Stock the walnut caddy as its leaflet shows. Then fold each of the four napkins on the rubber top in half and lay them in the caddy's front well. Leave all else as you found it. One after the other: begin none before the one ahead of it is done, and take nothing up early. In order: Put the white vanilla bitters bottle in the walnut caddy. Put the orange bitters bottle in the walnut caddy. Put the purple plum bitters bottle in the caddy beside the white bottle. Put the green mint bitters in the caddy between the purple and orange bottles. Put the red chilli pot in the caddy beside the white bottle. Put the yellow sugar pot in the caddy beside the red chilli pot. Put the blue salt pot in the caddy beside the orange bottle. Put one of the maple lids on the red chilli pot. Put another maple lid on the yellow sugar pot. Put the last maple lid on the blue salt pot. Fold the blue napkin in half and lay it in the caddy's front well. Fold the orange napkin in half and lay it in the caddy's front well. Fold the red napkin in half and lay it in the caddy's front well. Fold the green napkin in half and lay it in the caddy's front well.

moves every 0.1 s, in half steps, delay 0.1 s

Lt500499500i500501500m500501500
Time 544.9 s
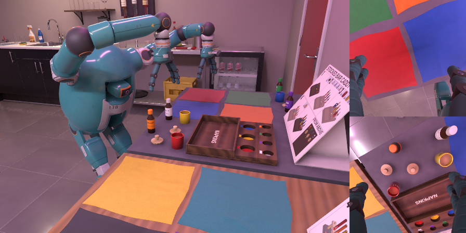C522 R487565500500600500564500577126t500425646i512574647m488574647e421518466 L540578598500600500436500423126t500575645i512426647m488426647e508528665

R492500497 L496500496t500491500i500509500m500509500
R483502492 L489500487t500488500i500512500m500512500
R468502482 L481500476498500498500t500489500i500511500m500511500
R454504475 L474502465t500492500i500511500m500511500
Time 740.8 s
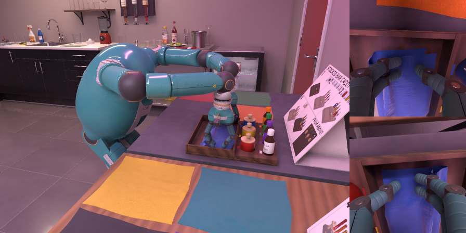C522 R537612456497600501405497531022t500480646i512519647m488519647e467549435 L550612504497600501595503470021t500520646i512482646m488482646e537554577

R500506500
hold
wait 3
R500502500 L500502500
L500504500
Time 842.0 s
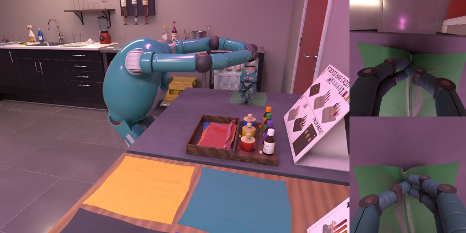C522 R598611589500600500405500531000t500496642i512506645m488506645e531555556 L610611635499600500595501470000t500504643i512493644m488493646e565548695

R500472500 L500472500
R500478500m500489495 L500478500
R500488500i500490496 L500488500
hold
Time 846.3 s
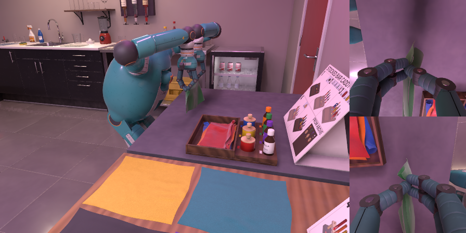C522 R512579534500600500405500531000t500496643i512506645m488506646e452532489 L524580580500600500595500469000t500503643i512493644m488493646e555524648

hold
hold
hold
hold
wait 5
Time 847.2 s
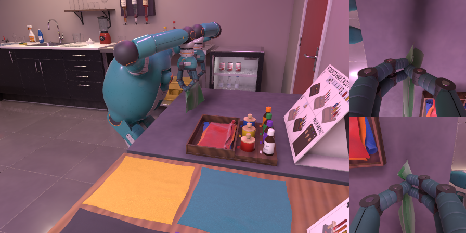C522 R511579534500600500405500531000t500496643i512506645m488506646e453532489 L524580580500600500595500469000t500503643i512493644m488493646e555524648

hold
hold
hold
hold
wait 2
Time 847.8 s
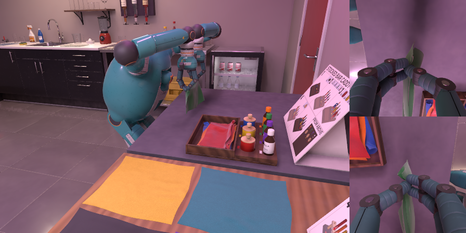C522 R511579534500600500405500531000t500496643i512506645m488506646e453532489 L524580580500600500595500469000t500503643i512493644m488493646e555524648

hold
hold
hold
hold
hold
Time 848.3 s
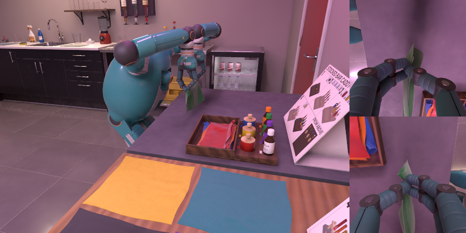C522 R511579534500600500405500531000t500496643i512506645m488506646e453532489 L524580580500600500595500469000t500503643i512493644m488493646e555524648

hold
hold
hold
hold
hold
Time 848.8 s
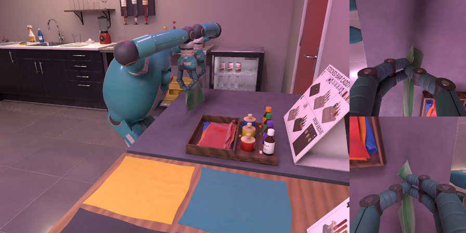C522 R511579534500600500405500531000t500496643i512506645m488506646e453532489 L524580580500600500595500469000t500503643i512493644m488493646e555524648

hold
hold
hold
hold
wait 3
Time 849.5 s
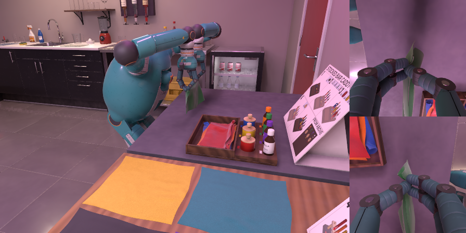C522 R511579534500600500405500531000t500496643i512506645m488506646e453532489 L524580580500600500595500469000t500503643i512493644m488493646e555524648

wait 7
B500497500
B500493500
R500500498 B500488500
B500483500
B500478500
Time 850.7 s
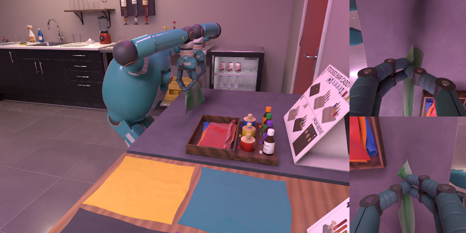C522 R511579532500600499405500531000t500496643i512506645m488506646e452532487 L524580577500600500595500469000t500503643i512493644m488493646e555524645

B500474500
B500471500
B500468500
B500466499
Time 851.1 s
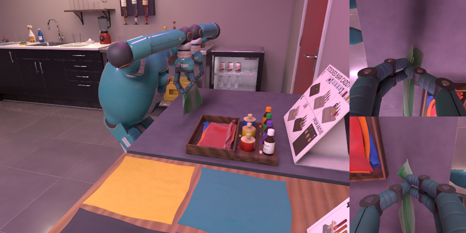C522 R507579521500600499405500531000t500496643i512506645m488506646e449532477 L520580567500600500595500469000t500503643i512493644m488493646e551524635

B500464499
B500463500
B500463500
B500463500
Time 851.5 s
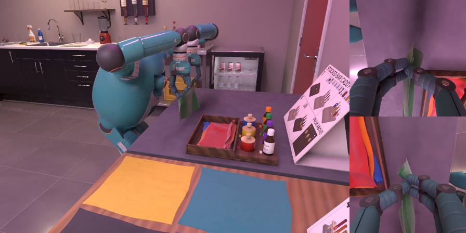C522 R503579506500600500405500531000t500496643i512506645m488506646e444532462 L515580552500600500595500469000t500503643i512493644m488493646e547524620

B501465500
B501466500
B500469500
B500472500
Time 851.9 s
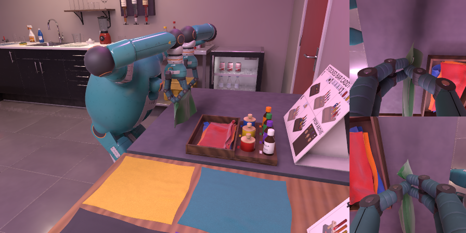C522 R498579491500600500405500531000t500496643i512506645m488506646e439532447 L511580537500600500595500469000t500503643i512493644m488493646e542524605

B500476500
B500479500
B500484500
B500489499
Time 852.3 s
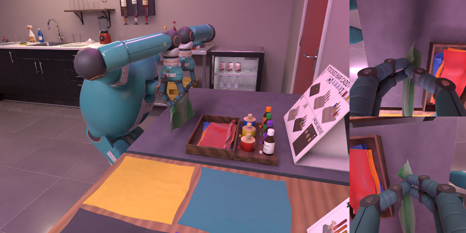C522 R495579481500600500405500531000t500496643i512506645m488506646e436532437 L508580527500600500595500469000t500503643i512493644m488493646e539524595

B500494499
hold
hold
hold
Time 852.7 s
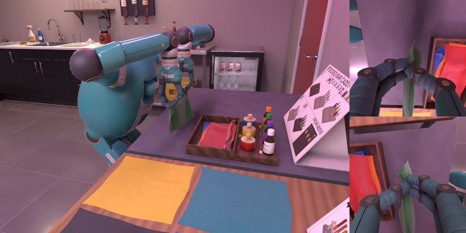C522 R493579478500600500405500531000t500496643i512506645m488506646e434532434 L506580523500600500595500469000t500503643i512493644m488493646e538524592

hold
hold
hold
hold
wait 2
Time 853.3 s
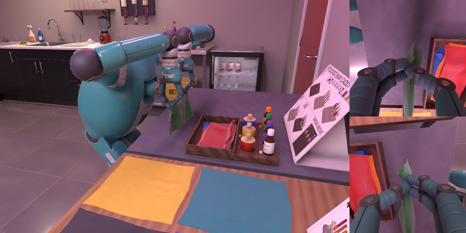C522 R494579478500600500405500531000t500496643i512506645m488506646e435532434 L507580524500600500595500469000t500503643i512493644m488493646e538524592

hold
hold
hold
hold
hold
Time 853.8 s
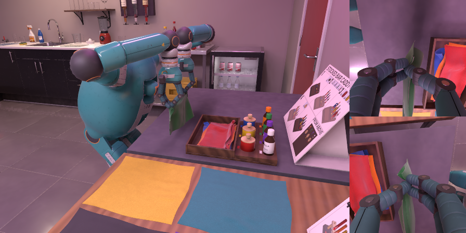C522 R494579478500600500405500531000t500496643i512506645m488506646e435532434 L507580524500600500595500469000t500503643i512493644m488493646e538524592

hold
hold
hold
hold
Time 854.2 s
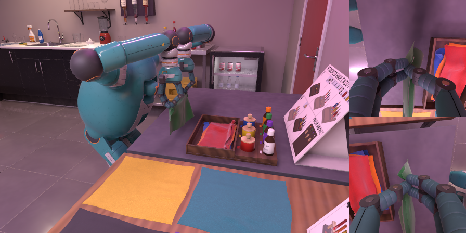C522 R494579478500600500405500531000t500496643i512506645m488506646e435532434 L507580524500600500595500469000t500503643i512493644m488493646e538524592

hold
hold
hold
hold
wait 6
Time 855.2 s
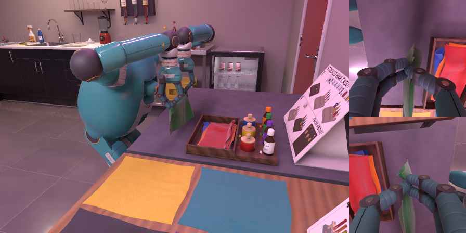C522 R494579478500600500405500531000t500496643i512506645m488506646e435532434 L507580524500600500595500469000t500503643i512493644m488493646e538524592

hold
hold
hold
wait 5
R506504497 L506504497
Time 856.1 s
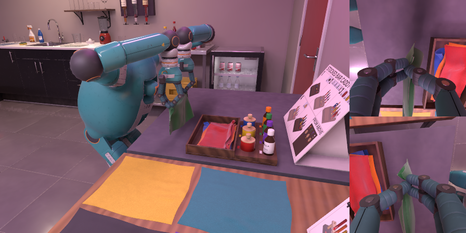C522 R494579478500600500405500531000t500496643i512506645m488506646e435532434 L507580524500600500595500469000t500503643i512493644m488493646e538524592

R515508494 L515508496500500498500
R527512491500500498500 L527512491
R536514488498500496500 L534514488498500498500
R540518486 L540518486498500496500
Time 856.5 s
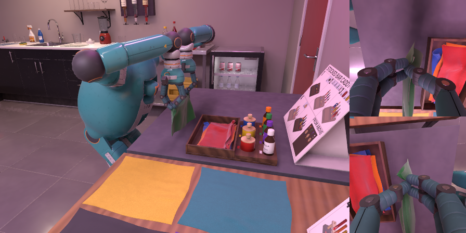C522 R497581477501600500405501531000t500496643i512506645m488506646e436533434 L510581522501600500595499469000t500503643i512493644m488493646e538525592

R540518486498500496500 L542518486
R540518484 L540520486498498496500
R540520484500500496500 L540520486
R540520484500500496500 L540520484498500496500
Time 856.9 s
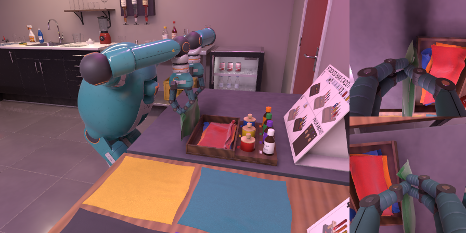C522 R505585474503600499405503531000t500496643i512506645m488506646e442535433 L518585519503600499595497469000t500503643i512493644m488493646e539528591

R540520484498500496500 L540522484498500496500
R540522484498500496500 L540522484498500496500
R540524484499500494500 L540522484498500496500
R538524484 L538522484499500494500
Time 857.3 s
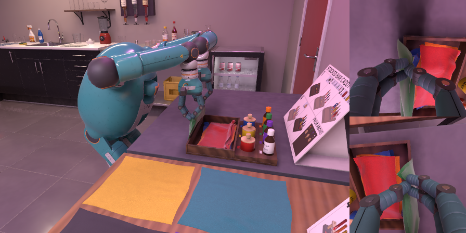C522 R514589470505600498405506531000t500496643i512506645m488506646e447538433 L527590516506600498595494469000t500503643i512493644m488493646e540532590

R538522484498500496500 L536524484499500494500
R538522484499500494500e518504504 L538524484498500496500
R538524482499500494500 L538524484498500496500
R538522482496500496500 L538522482498500496500
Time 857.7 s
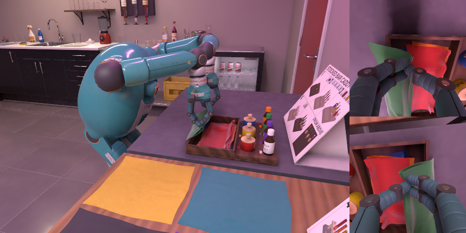C522 R522595466509600498405509531000t500496643i512506645m488506646e451540434 L535595512509600498595491469000t500503643i512493644m488493646e539535588

R538522484498500496500 L538522482498500496500
R538522482499500494500 L540522482498500496500
R538522482 L538522484499500494500
R536520484498500496500 L536520484
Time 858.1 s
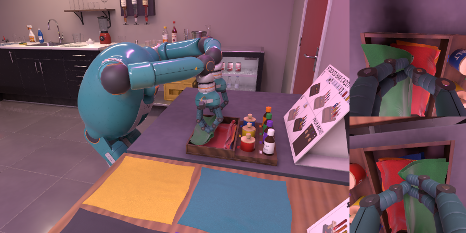C522 R531599462512599496406513531000t500496643i512506645m488506646e455543435 L544600508512599497594488469000t500503643i512493644m488493646e539538585

R536518486498500496500 L536518484496500496500
R528514487498500496500 L528514487
R519510492 L519508492
R509504495 L508504497500500498500
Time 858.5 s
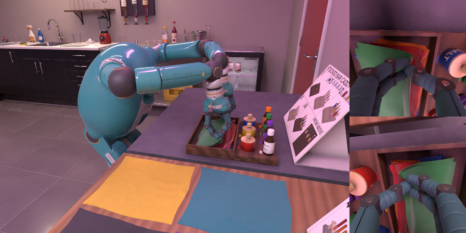C522 R538603459514599495406515530000t500496643i512506645m488506646e459546436 L551604504514599495594485469000t500503643i512493644m488493646e538541582

hold
L500500500
hold
hold
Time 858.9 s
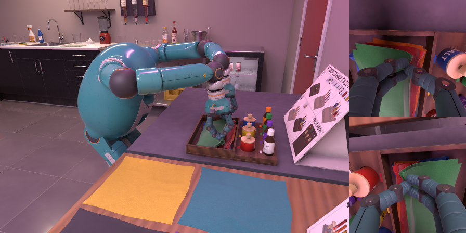C522 R539604458515599495406516530000t500496643i512506645m488506646e460546436 L552604504515599495594484469000t500503643i512493644m488493646e537542581

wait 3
R500504500 L500504500
R502508500500500498500 L500508500
R502512498 L500514498500500498500
R502514498498500498500 L502516498498500496500
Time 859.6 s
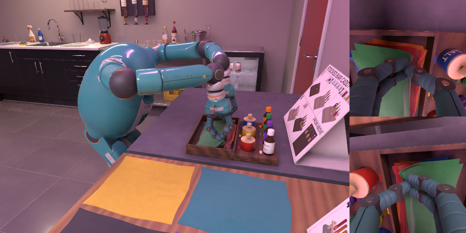C522 R539605458516599495406516530000t500496643i512506645m488506646e460547436 L552605504515599495594484469000t500503643i512493644m488493646e537542581

R500514498498500498500 L502514498
R500510500 L502508500
hold
hold
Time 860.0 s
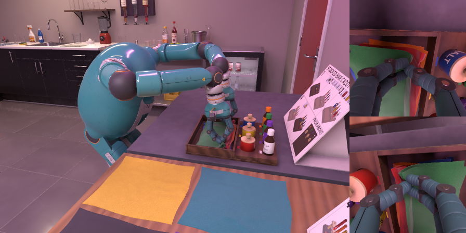C522 R539607458517598494406518530000t500496643i512506645m488506646e460548435 L552608504517598494594482470000t500503643i512493644m488493646e538544581

L500500500
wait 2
Rt500506496i500495497m500494496 Lt500494497i500503499m500507497
Rt500493501i500505501m500505500 Lt500507501i500495501m500496500
Rt500485503i500513502m500512501 Lt500516503i500489503m500489501
Rt500483503i500514502m500513502 Lt500517503i500488502m500487501
Ri500510501
Rt500495500m500504500 Lt500505500i500496500m500495500
